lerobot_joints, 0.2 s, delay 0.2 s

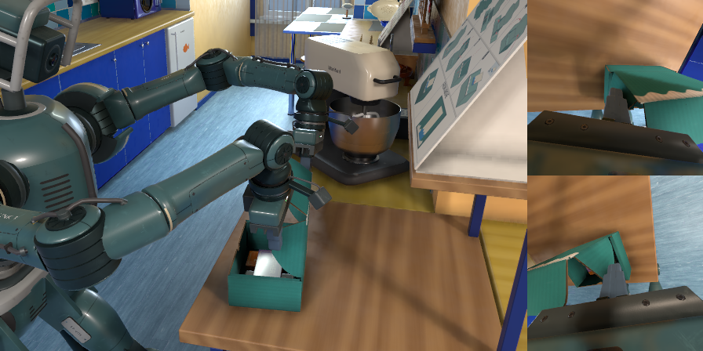R joints 100 23 -84 76 -75 89 -122, 530 -56 160, 2 26 -97, -6 -96 -26, 0. L joints 112 35 -105 73 120 -85 32, 546 177 159, -2 -26 -97, -7 -96 26, 0. Torso joints 329. Base. Camera 672 -836 658, -19 89 -42, 98 21 1
{"right_j1.pos": 100.0, "right_j2.pos": 23.5, "right_j3.pos": -83.8, "right_j4.pos": 76.0, "right_j5.pos": -75.4, "right_j6.pos": 89.2, "right_j7.pos": -122.2, "right_grip.pos": 0, "left_j1.pos": 111.7, "left_j2.pos": 35.1, "left_j3.pos": -104.9, "left_j4.pos": 73.0, "left_j5.pos": 120.2, "left_j6.pos": -85.4, "left_j7.pos": 32.0, "left_grip.pos": 0, "t1.pos": 328.5, "forward.pos": 0.0, "left.pos": 0.0, "turn_left.pos": 0.0}

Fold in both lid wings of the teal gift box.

{"right_j1.pos": 100.0, "right_j2.pos": 21.1, "right_j3.pos": -83.9, "right_j4.pos": 74.8, "right_j5.pos": -75.7, "right_j6.pos": 88.7, "right_j7.pos": -121.1, "right_grip.pos": 0, "left_j1.pos": 111.5, "left_j2.pos": 33.9, "left_j3.pos": -104.3, "left_j4.pos": 73.9, "left_j5.pos": 120.1, "left_j6.pos": -84.6, "left_j7.pos": 34.1, "left_grip.pos": 0, "t1.pos": 328.4, "forward.pos": 0.0, "left.pos": 0.1, "turn_left.pos": 0.0}
